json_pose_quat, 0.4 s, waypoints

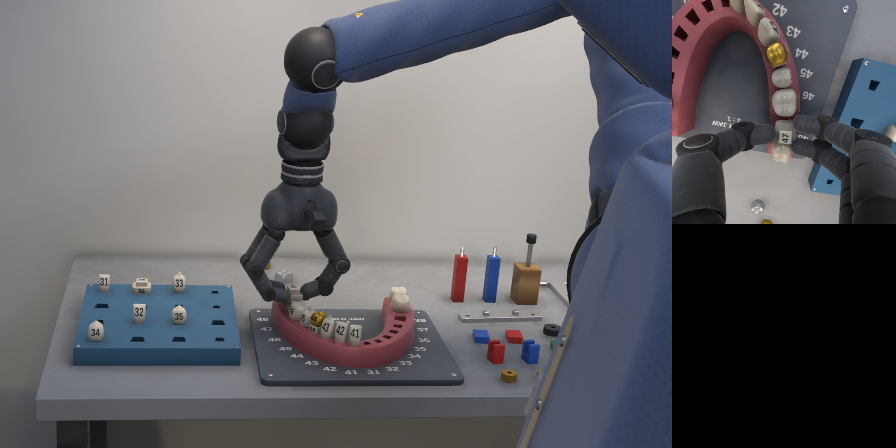R 557 -580 858, 1 0 -100, 82 58 1, 18, tips 0 -21 159, 15 19 160, -15 19 160. Base. Camera 94 777 1420, 27 -92 -30, -95 -31 7
{"arm": {"position": [0.557, -0.580, 0.858], "rotation": [0.002, 0.459, 0.888, 0.003], "gripper": 0.018, "thumb": [0.000, -0.021, 0.159], "index": [0.015, 0.019, 0.160], "middle": [-0.015, 0.019, 0.160]}, "base": [0.000, 0.000, 0.000]}

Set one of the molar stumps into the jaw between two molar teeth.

{"arm": {"position": [0.557, -0.580, 0.849], "gripper": 0.003, "thumb": [0.000, -0.019, 0.158], "index": [0.015, 0.016, 0.158], "middle": [-0.015, 0.016, 0.159]}}
